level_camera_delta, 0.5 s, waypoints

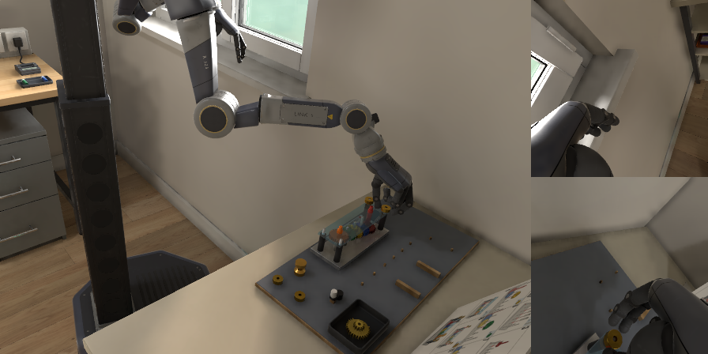R 333 580 847, 0 100 0, 92 0 -39, 23, tips 15 28 125, 24 66 126, 7 66 125, -10 40 65, -21 39 58. L -106 419 1399, -17 98 -1, -98 -17 -7, 96, tips 15 12 123, 21 -106 124, 4 -106 125, -13 -107 122, -28 -104 102. Base. Camera 671, 4 53 85, 100 -8 0

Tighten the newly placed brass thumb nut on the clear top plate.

R499502500500500500496t500504500i500497500m500498501r500500502l500500501 L500500500 B500500500
